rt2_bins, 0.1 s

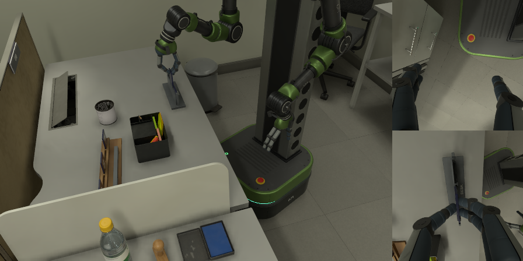R 422 -206 885, -6 3 -100, -92 37 7, 0, tips 0 -9 145, 12 8 146, -12 8 146. L 167 221 605, 17 0 -98, -98 0 -17, 126, tips 0 75 145, 12 -74 147, -12 -74 147. Base. Camera 1100 908 1649, -44 -62 -65, -79 61 -5

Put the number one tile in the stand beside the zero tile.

0 128 128 126 128 128 128 255 128 128 128 128 128 128 128 128 128 128 128 128 128 128 128 0 128 128 128 128 128 128 128 128 128 128 128 128
